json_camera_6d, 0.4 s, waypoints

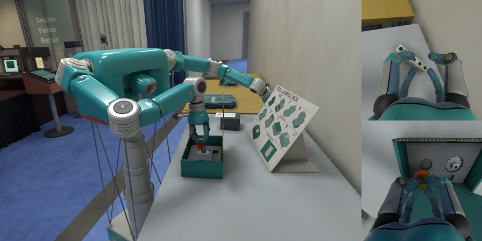R 79 77 911, 13 94 31, 82 -28 51, 13, tips 0 -12 123, 15 0 123, 0 14 123, -11 0 123. L 592 -90 1404, 75 50 44, 59 -80 -9, 40, tips 0 27 123, 27 0 123, 0 -27 123, -26 0 123. Base. Camera 1319, -5 -94 -34
{"right": {"position": [0.079, 0.077, 0.911], "rotation": [-0.563, -0.188, 0.805, 0.816, -0.282, 0.505], "gripper": 0.013, "thumb": [0.000, -0.012, 0.123], "index": [0.015, 0.000, 0.123], "middle": [0.000, 0.014, 0.123], "ring": [-0.011, 0.000, 0.123]}, "left": {"position": [0.592, -0.090, 1.404], "rotation": [-0.309, -0.333, 0.891, 0.591, -0.801, -0.095], "gripper": 0.040, "thumb": [0.000, 0.027, 0.123], "index": [0.027, 0.000, 0.123], "middle": [0.000, -0.027, 0.123], "ring": [-0.026, 0.000, 0.123]}, "base": [0.000, 0.000, 0.000]}

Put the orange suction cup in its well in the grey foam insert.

{"right": {"position": [0.088, 0.126, 0.943], "rotation": [-0.563, -0.189, 0.804, 0.816, -0.282, 0.505], "gripper": 0.000, "thumb": [0.000, -0.005, 0.119], "index": [0.001, -0.001, 0.116], "middle": [0.001, 0.002, 0.117], "ring": [0.000, -0.001, 0.117]}, "left": {"position": [0.592, -0.090, 1.404], "rotation": [-0.309, -0.333, 0.891, 0.591, -0.801, -0.095], "gripper": 0.040, "thumb": [0.000, 0.027, 0.123], "index": [0.027, 0.000, 0.123], "middle": [0.000, -0.027, 0.123], "ring": [-0.027, 0.000, 0.123]}, "base": [0.000, 0.000, 0.000]}
